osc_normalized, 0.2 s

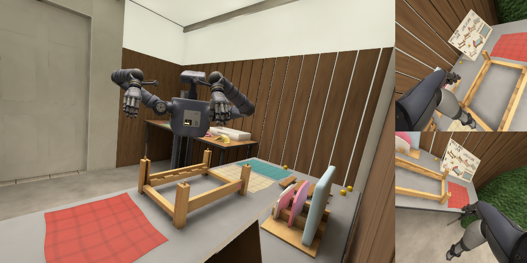R 442 -360 294, 0 0 -100, 100 0 0, 96, tips 15 -12 123, 21 106 124, 4 106 125, -13 107 122, -28 104 102. L 609 -8 320, 0 0 -100, -100 0 0, 96, tips 15 12 123, 21 -106 124, 4 -106 125, -13 -107 122, -28 -104 102. Base. Camera 1366 -284 390, -95 26 -16, 24 96 13

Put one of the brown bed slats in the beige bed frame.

[0.000, 0.000, 0.000, 0.000, 0.000, 0.000, -1.00, 0.000, 0.000, 0.000, 0.000, 0.000, 0.000, 0.000, 0.000, 0.000, 0.000, 0.000, 0.000, 0.000, 0.000, 0.000, 0.000, 0.000, 0.000, 0.000, 0.000, 0.000, -1.00, 0.000, 0.000, 0.000, 0.000, 0.000, 0.000, 0.000, 0.000, 0.000, 0.000, 0.000, 0.000, 0.000, 0.000, 0.000, 0.352, 0.000, -0.001]
